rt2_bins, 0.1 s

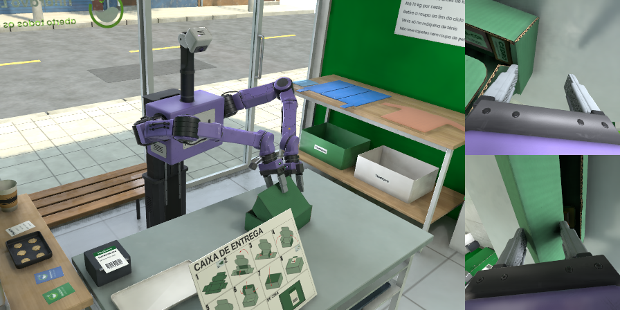R 564 21 147, 46 -1 -89, -89 -1 -46, 57. L 563 161 85, 43 -24 -87, -1 96 -27, 80. Base. Camera 1352 -1213 1001, -58 69 -44, 75 66 5

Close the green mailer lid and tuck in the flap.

0 126 128 125 129 130 128 106 128 128 128 128 128 128 39 128 128 128
